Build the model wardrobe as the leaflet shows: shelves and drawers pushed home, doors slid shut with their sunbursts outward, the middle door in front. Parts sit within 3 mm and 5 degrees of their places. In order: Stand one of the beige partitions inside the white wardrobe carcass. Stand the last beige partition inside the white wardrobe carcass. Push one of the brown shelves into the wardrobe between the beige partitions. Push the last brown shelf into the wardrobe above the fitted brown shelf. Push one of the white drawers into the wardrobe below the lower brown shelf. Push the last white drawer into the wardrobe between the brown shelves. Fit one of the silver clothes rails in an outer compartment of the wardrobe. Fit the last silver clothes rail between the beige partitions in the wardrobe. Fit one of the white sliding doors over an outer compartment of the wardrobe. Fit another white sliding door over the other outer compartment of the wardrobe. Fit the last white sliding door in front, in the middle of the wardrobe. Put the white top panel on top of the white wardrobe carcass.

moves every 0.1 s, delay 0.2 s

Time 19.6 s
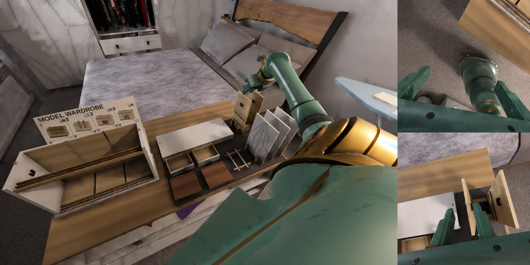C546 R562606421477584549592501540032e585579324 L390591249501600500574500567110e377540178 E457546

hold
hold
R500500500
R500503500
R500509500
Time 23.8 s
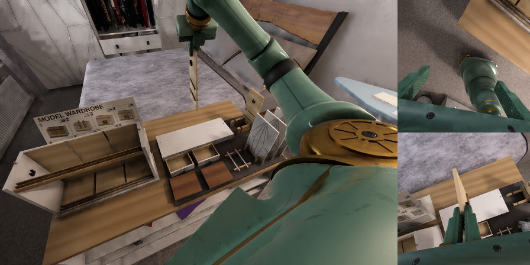C546 R493550393487583554597500524006e557549347 L390591249500600499574500567110e377540178 E457546

R451497478500503501500e462481501
R451499478500503500500e461482498
R452500479500503500500
R454500480500502501500
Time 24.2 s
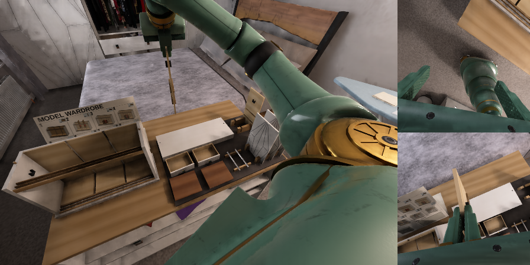C546 R472548385490584554598500518006e542540349 L390591249500600499574500567110e377540178 E457546

R463500484500502501500
R474499489
R487499494
hold
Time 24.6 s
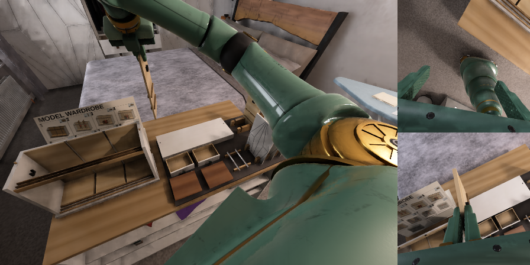C546 R454548377492584554599500515006e525535347 L390592249501600499574500567110e377540178 E457546

hold
R501500500
B500501501
B501507506
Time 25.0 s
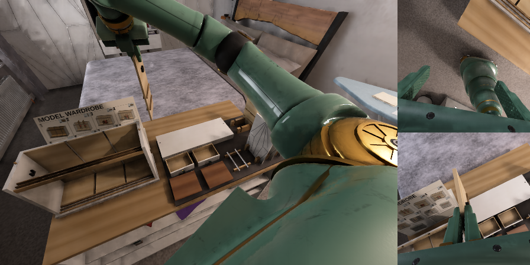C546 R452548376491584554599501515006e521534346 L390591249501600500574500567110e377540178 E457546

B503518514
B504530524
B505540533
B506548539
